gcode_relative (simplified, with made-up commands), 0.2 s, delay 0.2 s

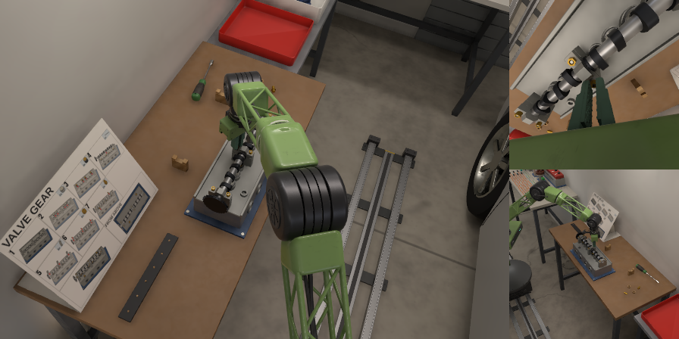R 971 -301 146, 0 0 -100, -16 99 0, 9. Base. Camera 287 197 1205, 45 -38 -81, -53 -84 11

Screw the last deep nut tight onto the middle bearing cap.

G91 G1 X0.0 Y0.2 Z1.2 A0.0 B0.0 C-0.8 S23.8
